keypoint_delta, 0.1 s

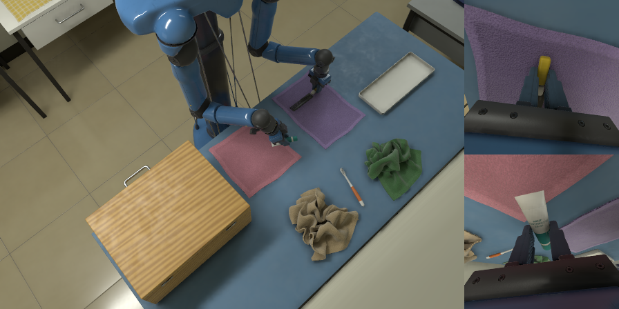R 125 1514 789, 46 89 4, -9 0 100, 27. L 296 1581 1095, 0 100 0, 65 0 -76, 16. Base. Camera 2425, -6 90 43, 100 7 0

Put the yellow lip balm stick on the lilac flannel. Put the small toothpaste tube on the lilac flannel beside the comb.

R502501510503500510500499501 L499500500510500491494500509 B500500500
